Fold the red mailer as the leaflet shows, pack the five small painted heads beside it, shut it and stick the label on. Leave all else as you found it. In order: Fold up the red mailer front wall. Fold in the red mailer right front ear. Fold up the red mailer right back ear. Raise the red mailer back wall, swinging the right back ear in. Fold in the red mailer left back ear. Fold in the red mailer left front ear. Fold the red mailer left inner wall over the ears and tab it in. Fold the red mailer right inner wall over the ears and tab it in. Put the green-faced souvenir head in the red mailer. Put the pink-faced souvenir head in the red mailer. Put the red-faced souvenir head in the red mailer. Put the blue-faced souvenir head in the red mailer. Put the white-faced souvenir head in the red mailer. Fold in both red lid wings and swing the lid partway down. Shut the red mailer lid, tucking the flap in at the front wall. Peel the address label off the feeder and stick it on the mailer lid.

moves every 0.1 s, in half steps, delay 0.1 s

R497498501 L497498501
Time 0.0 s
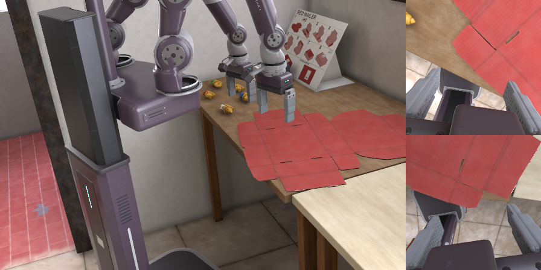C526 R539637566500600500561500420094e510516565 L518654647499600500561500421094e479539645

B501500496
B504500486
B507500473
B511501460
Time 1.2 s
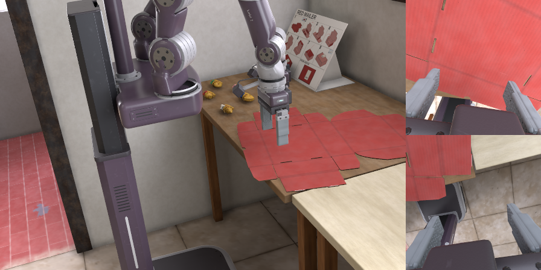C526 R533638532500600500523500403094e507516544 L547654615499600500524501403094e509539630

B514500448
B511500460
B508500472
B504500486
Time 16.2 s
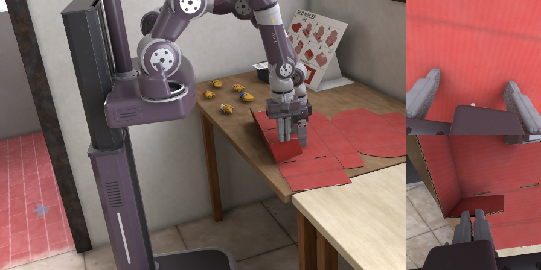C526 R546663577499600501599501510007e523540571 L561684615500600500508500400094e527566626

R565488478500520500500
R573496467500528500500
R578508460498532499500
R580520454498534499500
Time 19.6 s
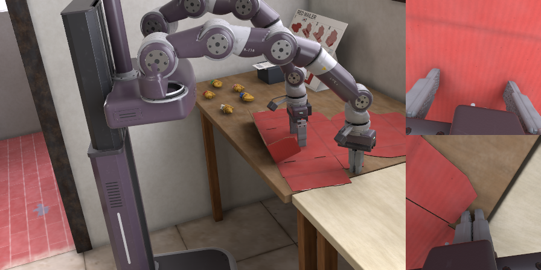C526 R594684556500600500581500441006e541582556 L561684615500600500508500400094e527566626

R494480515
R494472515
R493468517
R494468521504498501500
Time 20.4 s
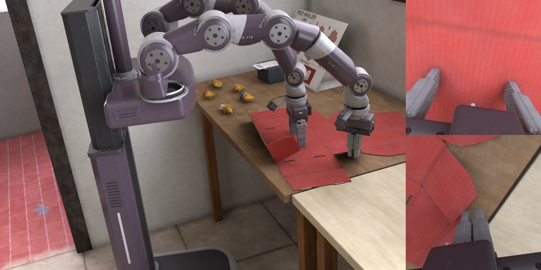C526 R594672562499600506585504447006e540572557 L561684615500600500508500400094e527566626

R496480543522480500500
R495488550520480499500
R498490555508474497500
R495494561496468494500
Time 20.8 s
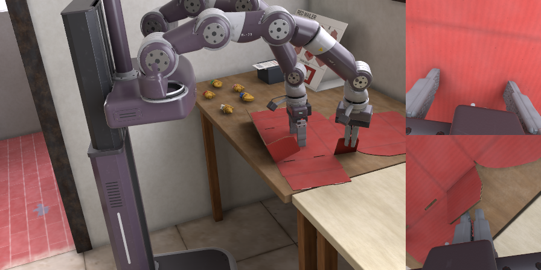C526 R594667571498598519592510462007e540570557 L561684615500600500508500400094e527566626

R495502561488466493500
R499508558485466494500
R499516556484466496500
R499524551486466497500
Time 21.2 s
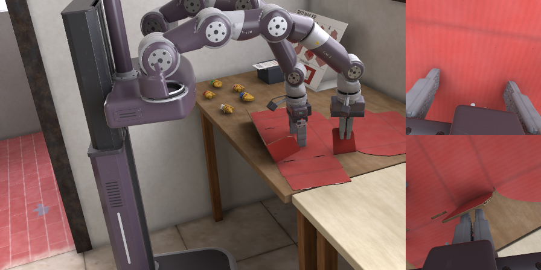C526 R593668584498600509599503486007e539570567 L561684615500600500508500400094e527566626

R498534549489468496500
R498542544491472496500
R497546533494482498500
R497544523
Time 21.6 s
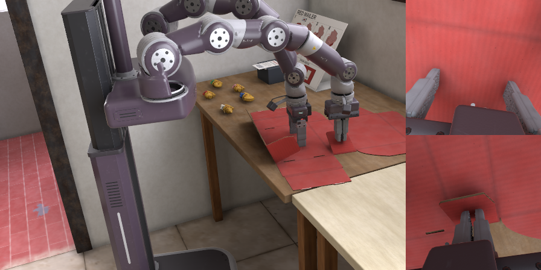C526 R593677595499600500600501509007e538580577 L561684615500600500508500400094e527566626

R497528512503498499500
R499508504
hold
hold
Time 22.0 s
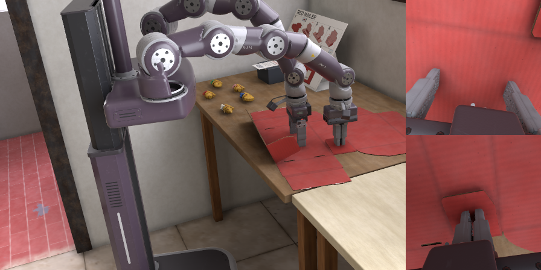C526 R592681596500600501599500511007e537586578 L561684615500600500508500400094e527566626

R498488499500498500500 L497514501
R498472495500496500540 L497518501
R501466487500498500540
R503474482500500500540 L497520501
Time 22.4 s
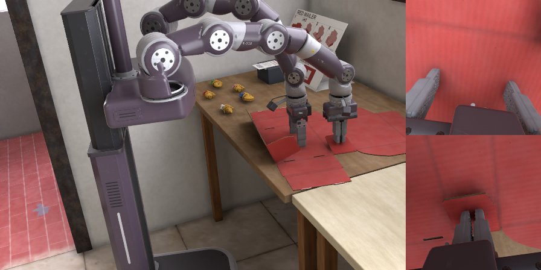C526 R592677596500600501599500513021e538582578 L561684615500600500508500400094e527567626

R505482472500500500540
R503490460499500502540
R502494456499500502518
R499498459
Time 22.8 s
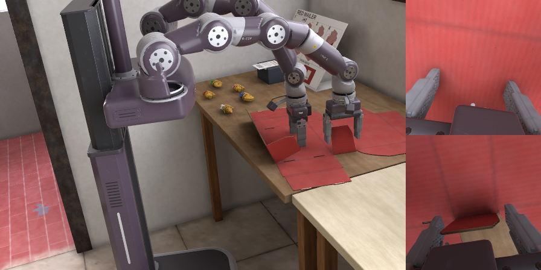C526 R593674589500600501599500513094e538577575 L561684615500600500508500400094e527567626

R493498476
R482496491
R484490496
R488484497
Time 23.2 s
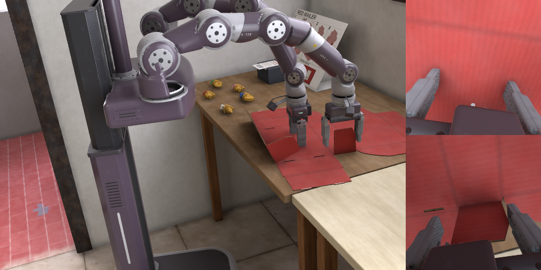C526 R591673584500600501599500513094e538574572 L561684615500600500508500400094e527567626

R486480497
R481478494
R478478496
R471476497
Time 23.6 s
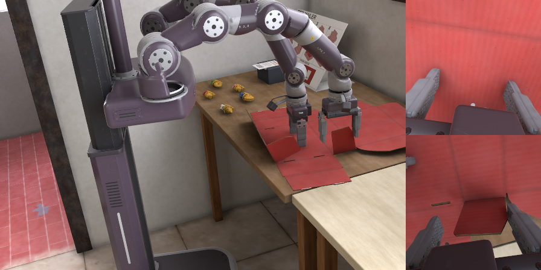C526 R588668583501600501599499513094e537567571 L561684615499600500508500400094e527567626

R463474496
R455476495499500508500
R451480493499500513500
R447484494498500516500
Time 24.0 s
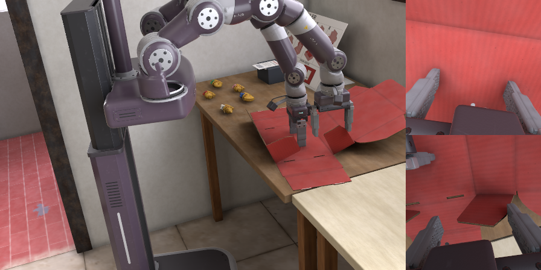C526 R582662582499600501599500513094e534557571 L561684615499600500508500400094e527567626

R445486493496500520500
R443490492497500525500
R445496493499500525500
R447502494497500525500
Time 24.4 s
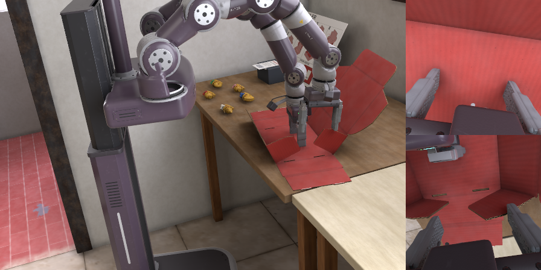C526 R572659581489599499599511513094e532552571 L561684615500600500508500400094e527567626

R448506495497500525500
R455512495498500521500
R461520495500500504500
R470526495500500489500
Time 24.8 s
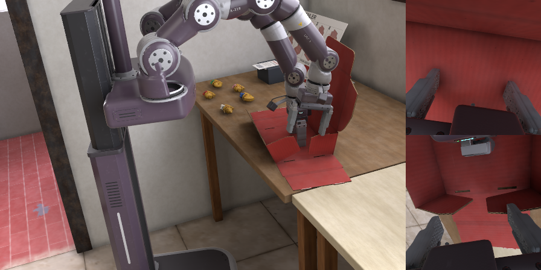C526 R561660579474597498596526513093e532552571 L561684615500600500508500400094e527567626

R488524497501500486500
R504520500501502486482
R514520501501502486500
R516524504501500486469
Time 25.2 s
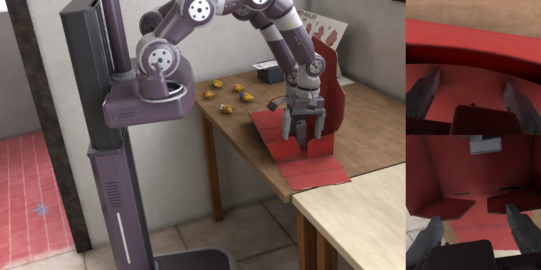C526 R559663579486599499598514513092e530549570 L561684615500600500508500400094e527567626

R512528507501500486500
R510532513501500486467
R503524514501500492500
R500514517
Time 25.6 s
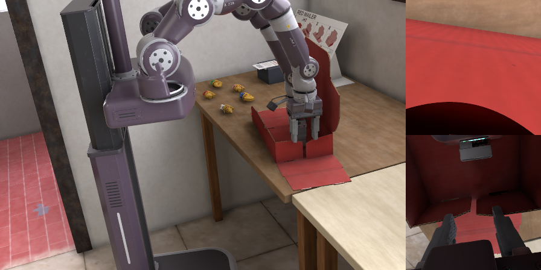C526 R561665581499600500599501513055e528549571 L561684615500600500508500400094e527567626

R499514519
R499514519499498502505
R500514517
R500514515
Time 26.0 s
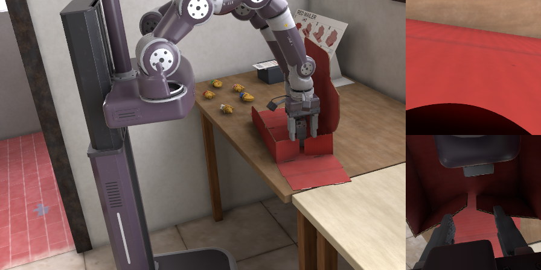C526 R561666584500600500599500513058e528549574 L561684615500600500508500400094e527567626

R500514511
hold
hold
R500512504501500503505
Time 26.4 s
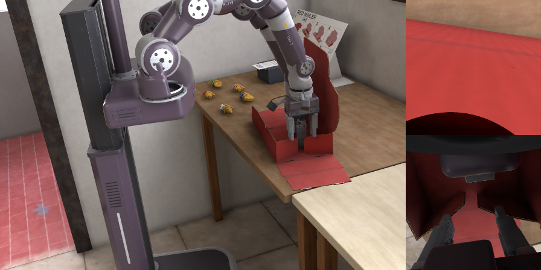C526 R561666586500600500599500513061e527549575 L561684615500600500508500400094e527567626

hold
R500512504
hold
hold
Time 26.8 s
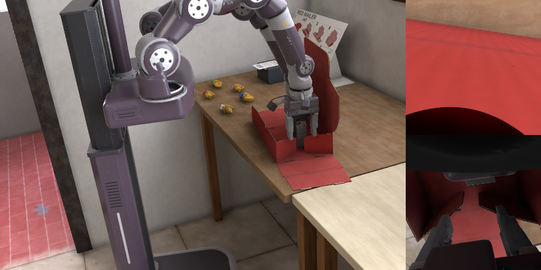C526 R561666586500600500599500513064e527549575 L561684615500600500508500400094e527567626

hold
L495494507500498500500
R503514499499500502505 L493468517500494500500
L497448525499494497500
R501516498 L495448535496494499460
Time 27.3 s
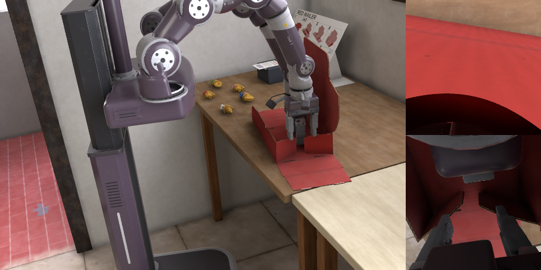C526 R561666586500600501599500513065e527549575 L560681617500600500510500400094e527563627

L496462559491496496460
L501474580490500494460
L501480591490500494476
L500480592492498493500
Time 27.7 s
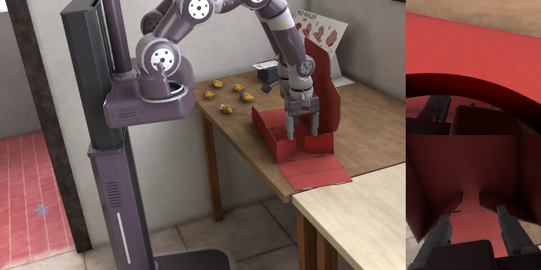C526 R561666587500600501599500513067e527549575 L559672629504600494512494401043e525553638

L500480592492498493500
R499516497 L501480591490498492500
L504482592486498492500
L504486588482498491500
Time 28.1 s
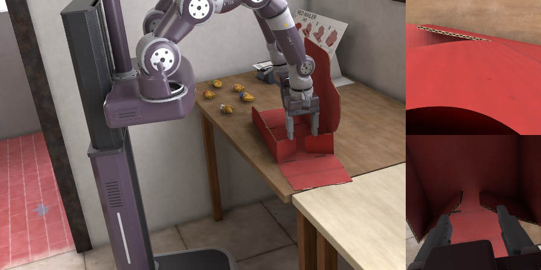C526 R561666587500600501599500513067e527549575 L559668650510598486513485402030e522549655

L508488568480500490500
L509490549480500492500
L509494538481500494500
L516494534483500493500
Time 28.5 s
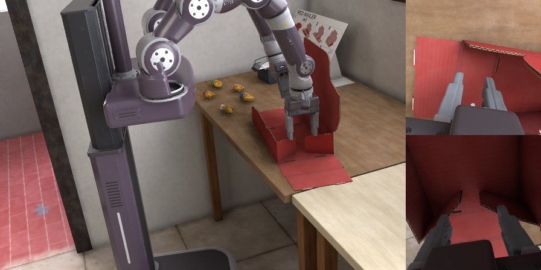C526 R561666587500600501599500513067e527549575 L561665665517594471512469406030e517551671

L546496525489500496500
L572498514494500498500
L573512505
L555526498
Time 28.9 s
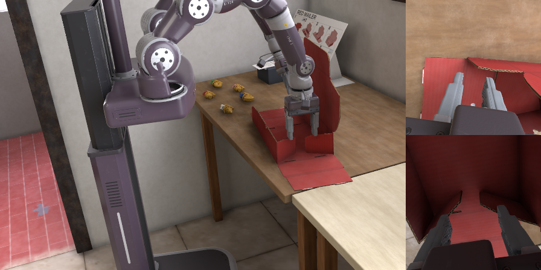C526 R561666587500600501599500513068e527549575 L568664671520590462511459409030e519557677

L532544495
L514552493
L503534493
hold
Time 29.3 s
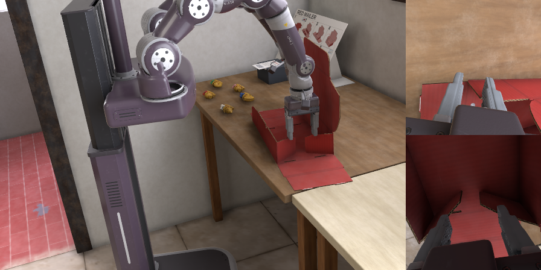C526 R561666587500600501599500513068e527549575 L578673672520590461511459409030e524568677

L501500498
hold
hold
hold
R500514496499500502505
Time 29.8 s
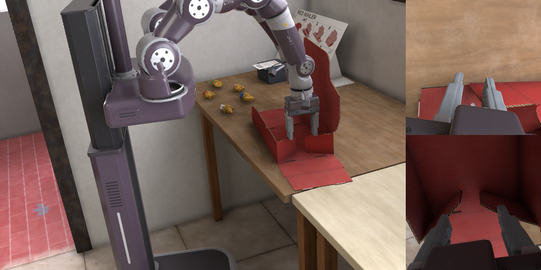C526 R561666587500600501599500513068e527549575 L578674671521590462511459409030e524570677

hold
R498516493
hold
hold
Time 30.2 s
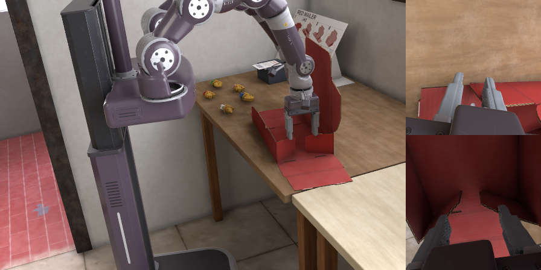C526 R561666587501600501599499513070e527549575 L578674671521590462511459409030e524570677

hold
L475500499503488510500
L450502502503478519536
L445504502505474521500
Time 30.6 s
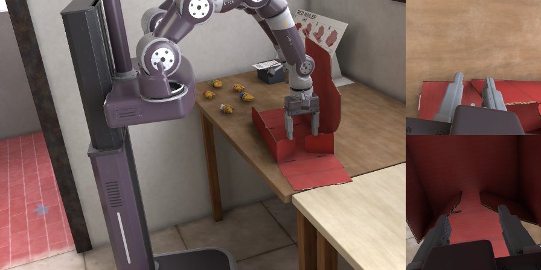C526 R561666587500600501599499513070e527549575 L574674672518591464518461410030e524568677

L451502498507472520500
L454500490509472521500
L457498485509472521528
R500516494499502502500 L459496479510470519500
